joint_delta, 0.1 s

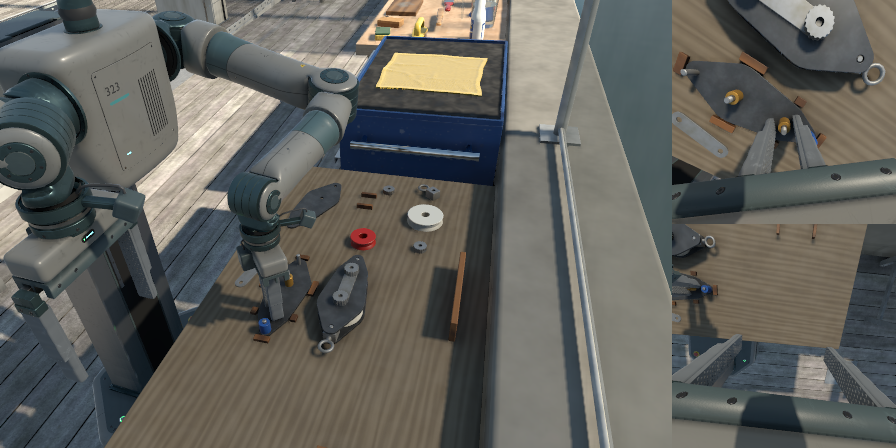R joints -2 116 7 123 -66 80 -147, 410 -470 262, 0 0 -100, 0 -100 0, 128. L joints 81 -7 -96 92 -99 86 -38, 469 -178 22, 0 1 -100, 68 -74 -1, 28. Torso joints 714. Base. Camera 834 -784 739, -28 75 -60, 95 32 -4

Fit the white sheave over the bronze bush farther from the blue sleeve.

L519506517510519514501500 B500500500
